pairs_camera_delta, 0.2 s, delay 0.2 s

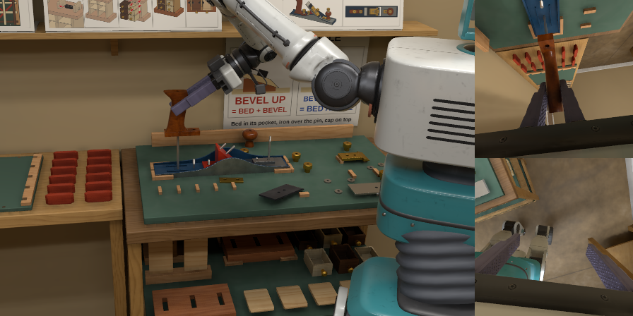R 666 -98 1173, -4 91 42, 96 15 -23, 128. L -149 -125 1408, -82 56 7, 21 42 -88, 24. Base. Camera 682, 4 -91 -42

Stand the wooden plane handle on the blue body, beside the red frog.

R: position x=+0 y=+0 z=+0 | L: position x=-2 y=+43 z=+20 rotation rx=+0.1 ry=+0.1 rz=-0.1 grip=-24 | base forward=+0 left=+0 turn_left=+0.0
